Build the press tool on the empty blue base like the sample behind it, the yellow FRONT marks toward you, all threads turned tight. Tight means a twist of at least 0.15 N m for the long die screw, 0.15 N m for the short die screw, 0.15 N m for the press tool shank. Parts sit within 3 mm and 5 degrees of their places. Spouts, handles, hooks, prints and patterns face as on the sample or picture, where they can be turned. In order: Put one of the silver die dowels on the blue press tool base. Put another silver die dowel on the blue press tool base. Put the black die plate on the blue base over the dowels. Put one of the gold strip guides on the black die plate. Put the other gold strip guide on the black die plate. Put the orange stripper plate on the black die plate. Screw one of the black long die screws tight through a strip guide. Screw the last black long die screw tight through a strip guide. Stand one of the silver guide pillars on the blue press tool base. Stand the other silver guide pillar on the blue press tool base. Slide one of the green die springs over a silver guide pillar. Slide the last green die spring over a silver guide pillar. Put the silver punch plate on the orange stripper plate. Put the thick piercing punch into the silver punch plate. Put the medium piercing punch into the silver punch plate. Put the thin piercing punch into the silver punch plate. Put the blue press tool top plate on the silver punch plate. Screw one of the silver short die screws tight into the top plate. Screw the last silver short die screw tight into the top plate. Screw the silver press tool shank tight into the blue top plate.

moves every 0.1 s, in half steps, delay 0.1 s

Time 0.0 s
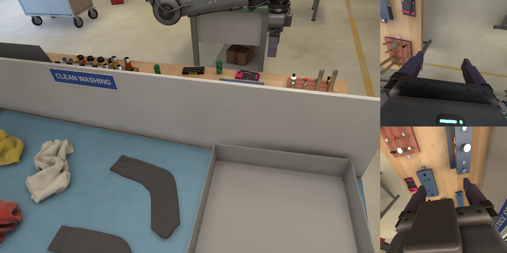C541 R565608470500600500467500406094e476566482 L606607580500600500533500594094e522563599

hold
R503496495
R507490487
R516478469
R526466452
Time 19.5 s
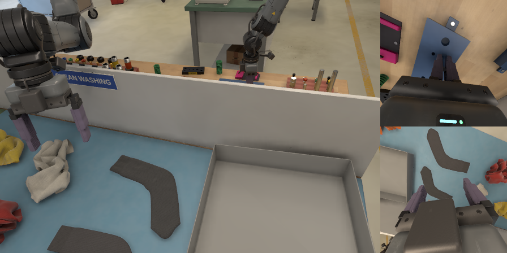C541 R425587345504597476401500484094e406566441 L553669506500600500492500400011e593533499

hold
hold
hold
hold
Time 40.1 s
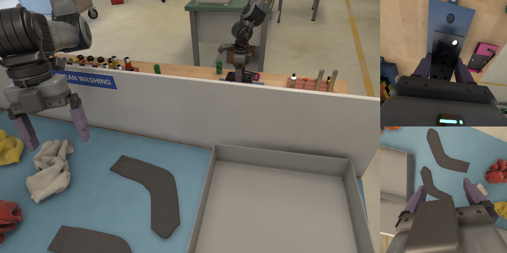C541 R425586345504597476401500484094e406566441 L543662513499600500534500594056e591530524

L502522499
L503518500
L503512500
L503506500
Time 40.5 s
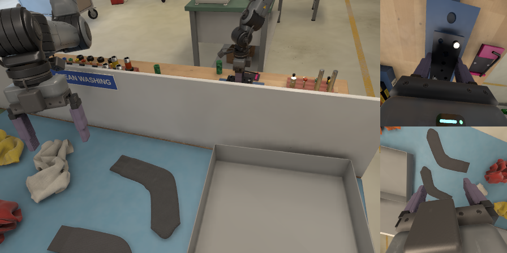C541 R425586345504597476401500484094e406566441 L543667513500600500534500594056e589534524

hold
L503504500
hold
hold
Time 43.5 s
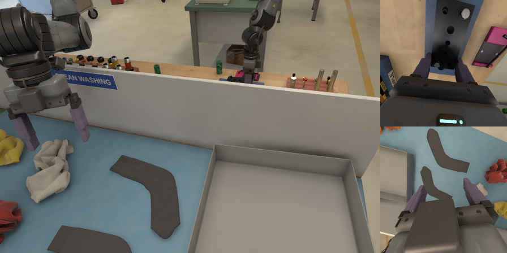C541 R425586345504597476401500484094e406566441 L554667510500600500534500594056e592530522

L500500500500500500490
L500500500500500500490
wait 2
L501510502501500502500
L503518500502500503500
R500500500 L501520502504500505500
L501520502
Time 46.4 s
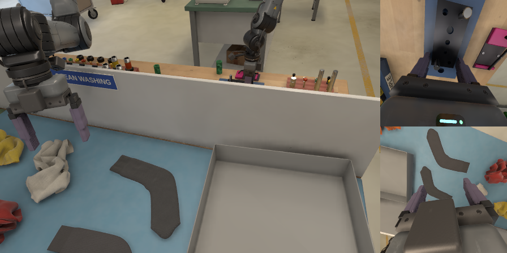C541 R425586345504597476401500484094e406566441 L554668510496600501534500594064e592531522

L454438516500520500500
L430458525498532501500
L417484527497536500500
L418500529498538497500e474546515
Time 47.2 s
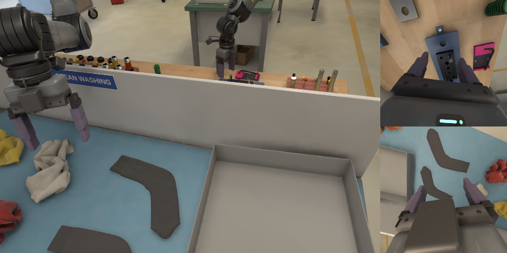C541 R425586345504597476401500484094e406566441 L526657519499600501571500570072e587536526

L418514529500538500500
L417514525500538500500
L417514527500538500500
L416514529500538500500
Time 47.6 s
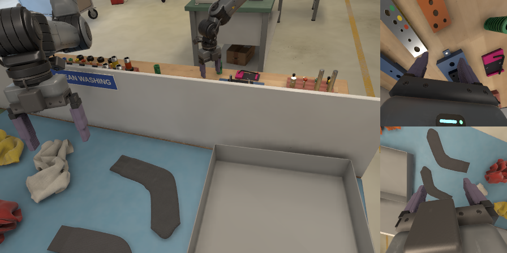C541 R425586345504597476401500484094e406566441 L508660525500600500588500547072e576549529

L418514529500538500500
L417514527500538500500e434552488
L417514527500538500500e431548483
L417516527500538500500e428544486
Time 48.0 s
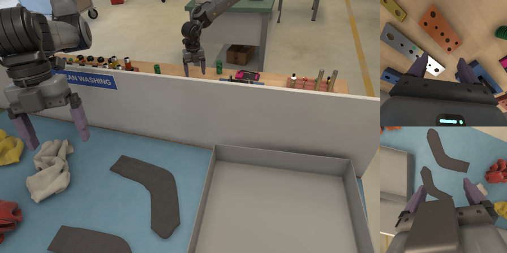C541 R425586345504597476401500484094e406566441 L489663532500600500598500519072e562560529

L418516529500536500500
L417514527500536500500
L417516527500538500500
L421520526500536500500
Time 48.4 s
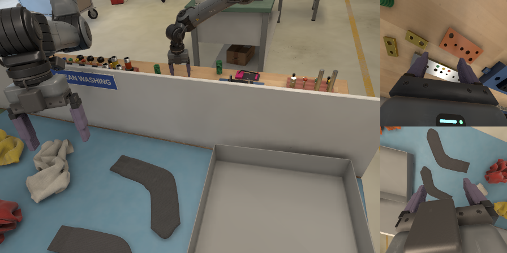C541 R425586345504597476401500484094e406566441 L471667538500600500600500491072e545569526

L436522522503530500500
L452522517503522500500
L470520511500514500500
L482516506
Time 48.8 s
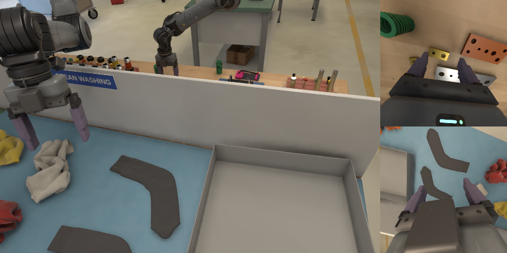C541 R425586345504597476401500484094e406566441 L457671543500600500595500468072e530573526

L492512503501502502500
L500508500
L500502500500500500500
L500500500
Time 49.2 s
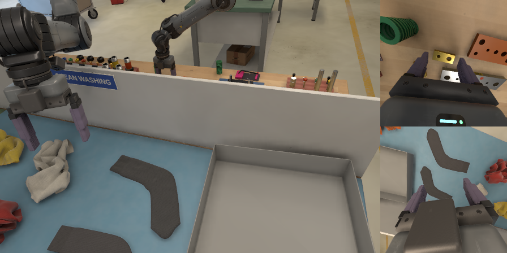C541 R425586345504597476401500484094e406566441 L454674543500600500594500465072e527573527

hold
hold
L500502500500502500500
L500506500500506500500e500504490
L500508500500508500500
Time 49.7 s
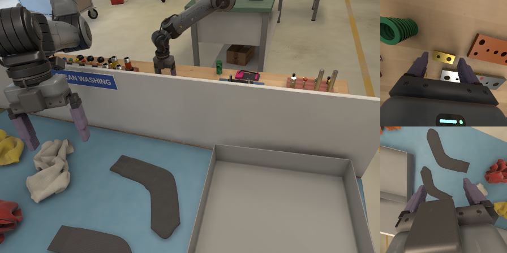C541 R425586345504597476401500484094e406566441 L454674543500600500593500464072e527573527

L499510498500510500500
L499510498500508500500
L499512498500504500500
L500512500
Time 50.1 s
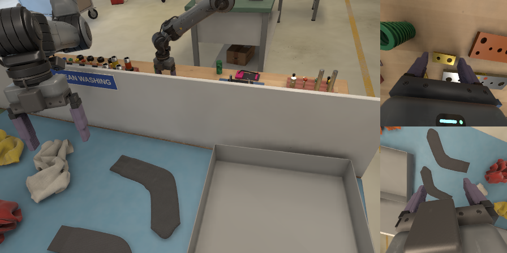C541 R425586345504597476401500484094e406566441 L454676543500600500591500459072e526574525

L501510502
L500506500
L500504500
hold
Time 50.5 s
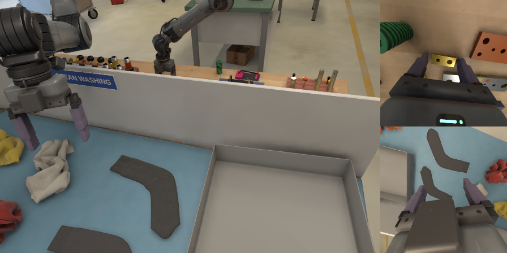C541 R425586345504597476401500484094e406566441 L454679543500600500591500458072e525574525

hold
L500500500500502500460
L500500500500502500460
L500500500500500500460
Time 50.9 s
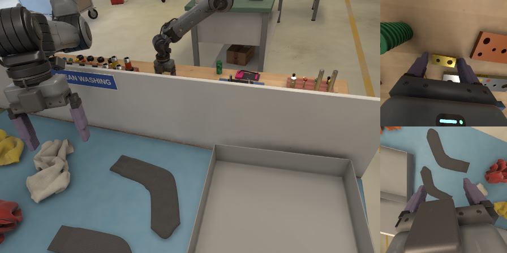C541 R425586345504597476401500484094e406566441 L454679543500600500590500457072e525574525

L500500500500500500460
L500500500500500500490
L500500500500500500490
L500500500500500500490
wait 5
L504490499
L513478497500506500500
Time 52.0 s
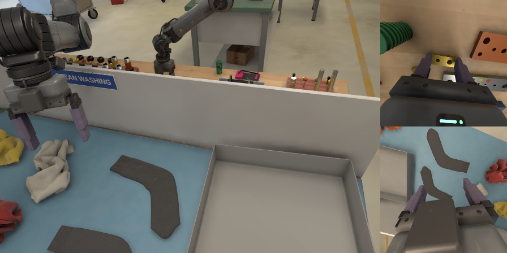C541 R425586345504597476401500484094e406566441 L454679543500600500590500457056e525574525

L538470487500516500500
L561468477500526500500
L579472474500532500500
L584476471500536500500e584486449
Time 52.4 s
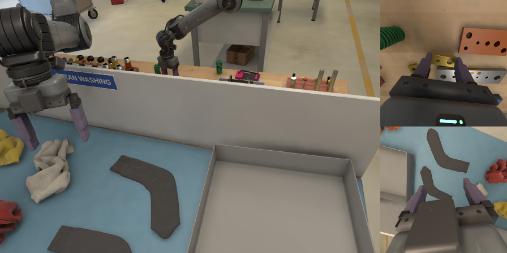C541 R425586345504597476401500484094e406566441 L462673541500600500585500447056e535574521

L587478472500536500500e582480445
L588478469500536500500
L587480472500536500500
L584480471500538500500
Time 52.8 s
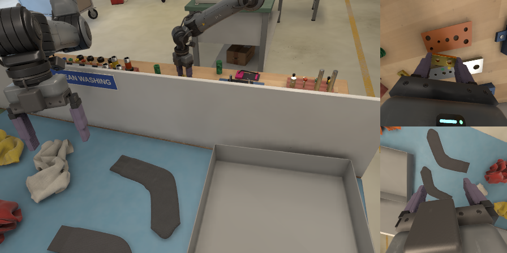C541 R425586345504597476401500484094e406566441 L481668534500600500567500426056e554569510

L586480470500538500500
L586480470500536500500e572452478
L587480472500536500500e573444498
L586480473500536500500e568440502
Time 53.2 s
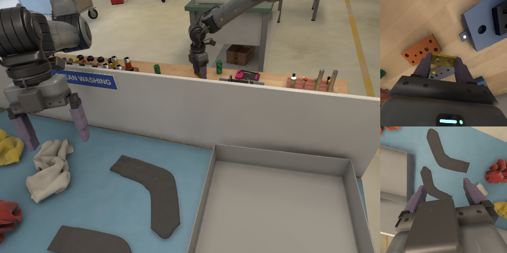C541 R425586345504597476401500484094e406566441 L500663528500600500544500410056e570560502

L586480470499536498500e565436505
L588478469500536500500e560432508
L589478470500536500500
L589480470500536500500
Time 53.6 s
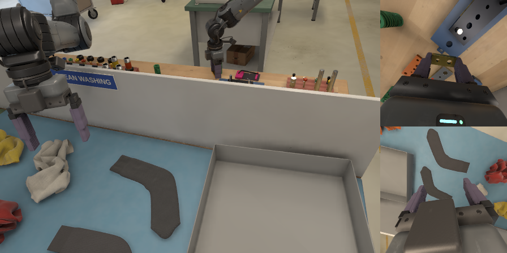C541 R425586345504597476401500484094e406566441 L519659521500600500517500401056e585546503

L584480471500538500500e544428511
L586482473500536500500e538428516
L586486473500536500500
L582494471500534500500
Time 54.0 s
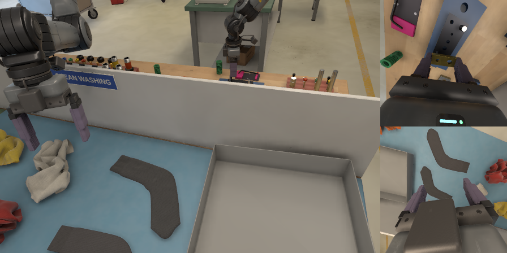C541 R425586345504597476401500484094e406566441 L538654515500600500489500401056e595530505

L564506478500526500500
L544516485500518500500
L524520491499510498500
L510518497499504498500
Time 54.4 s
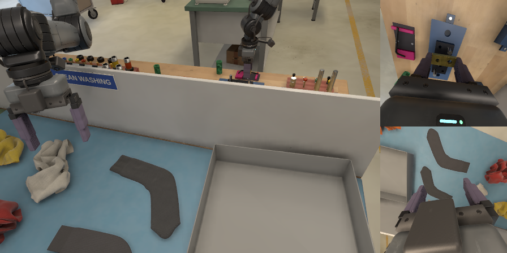C541 R425586345504597476401500484094e406566441 L553655510500600500468500405056e598522505

L503512500500502500500
L502506499
L500502500
hold
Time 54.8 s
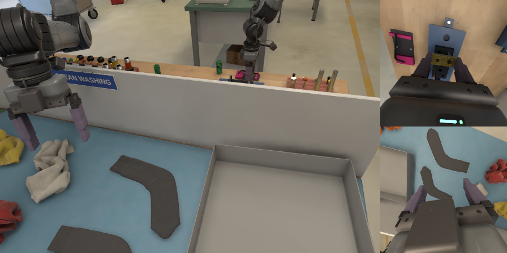C541 R425586345504597476401500484094e406566441 L554658510500600500466500406056e597524505

hold
L500500500
hold
L500504500
L500510500
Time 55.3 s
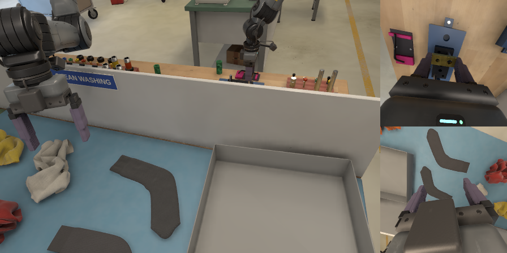C541 R425586345504597476401500484094e406566441 L554658510500600500466500406056e597524504

L500512500
L502510499
L502506499
L500504500
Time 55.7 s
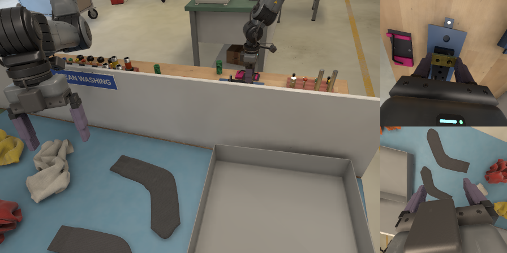C541 R425586345504597476401500484094e406566441 L554661510500600500466500406056e597526504

hold
hold
L500514500
L500524500
L500528500
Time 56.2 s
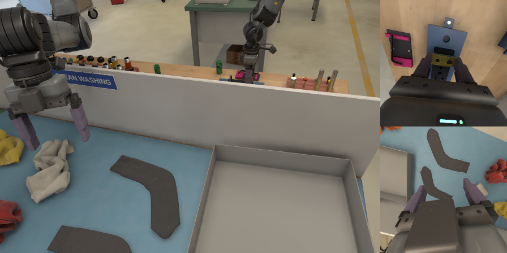C541 R425586345504597476401500484094e406566441 L554662510500600499466499406056e596527504

L500528500
L500524500
L500518500
L500514500
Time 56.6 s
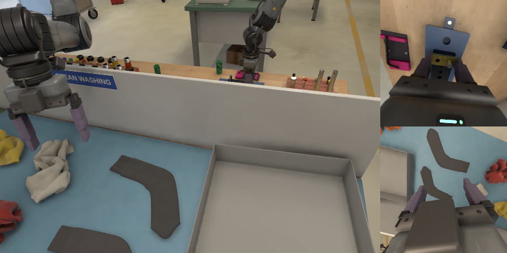C541 R425586345504597476401500484094e406566441 L554667509500600499466499406056e594531502

L500510500
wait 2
L500504500
L500502500500500500510
L500500500500500500508
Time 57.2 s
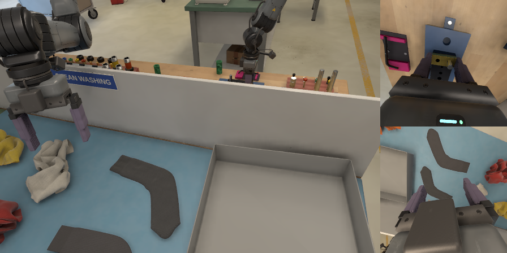C541 R425586345504597476401500484094e406566441 L554667509500600500466500406056e594532502

hold
hold
hold
hold
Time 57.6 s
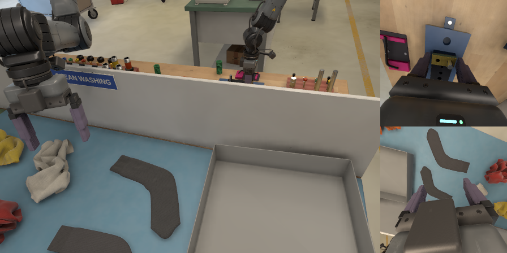C541 R425586345504597476401500484094e406566441 L554667510500600500466500406064e594532502

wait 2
L500488500
L498474501
L487456503
L468444508500498500508
